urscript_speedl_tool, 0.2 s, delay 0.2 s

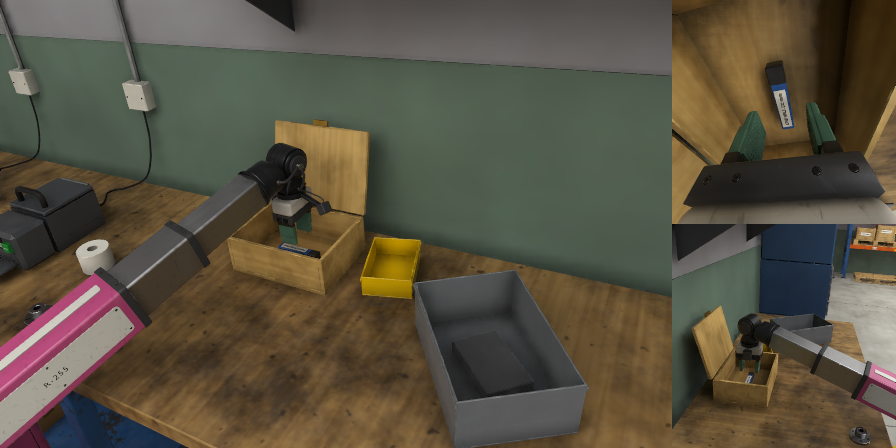R -157 713 1146, 0 100 -1, -49 -1 -87, 52. Camera 795, -5 52 85, 100 9 0

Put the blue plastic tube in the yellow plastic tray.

speedl(in_tool([-0.003, -0.005, 0.093, 0.01, -0.01, -0.02]), a=5)
rq_move(115)
